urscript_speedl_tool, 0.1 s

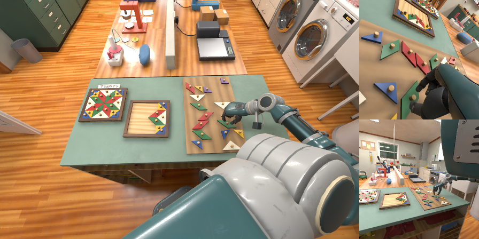R 244 649 359, 1 100 -1, -90 1 44, 12, tips 15 28 125, 15 65 126, 6 44 74, -10 40 66, -21 39 60. Base. Head -32 60. Camera 694, 0 87 49, 100 0 0

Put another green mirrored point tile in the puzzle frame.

speedl(in_tool([0.007, -0.001, 0.037, 0.00, 0.00, 0.00]), a=5)
rq_move(244)
set_thumb([-0.010, 0.020, 0.000])
set_index([0.000, -0.020, 0.000])
set_middle([0.000, 0.000, 0.000])
set_ring([0.000, 0.000, 0.000])
set_little([0.000, 0.000, 0.000])
set_base([0.000, 0.000, 0.00])
set_head([0.00, 0.00])
